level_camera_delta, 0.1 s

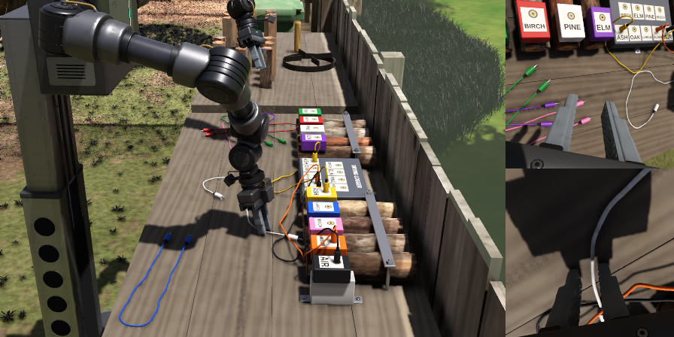R 28 834 1447, 23 97 -12, 45 0 89, 20. L 24 555 2040, 31 85 -43, -38 -31 -87, 27. Base. Camera 1701, 0 42 91, 100 0 0

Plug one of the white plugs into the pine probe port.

R500502500500500500500 L500500500 B500500500
